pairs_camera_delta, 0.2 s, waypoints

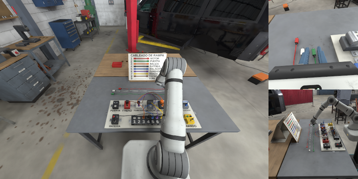R 418 8 907, 84 38 39, 0 72 -70, 24. Base. Head 0 46. Camera 1561, 0 -70 -72

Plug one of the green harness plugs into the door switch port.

position x=+2 y=+4 z=+3 rotation rx=+0.0 ry=-0.3 rz=-0.7 | base forward=+0 left=+0 turn_left=+0.0
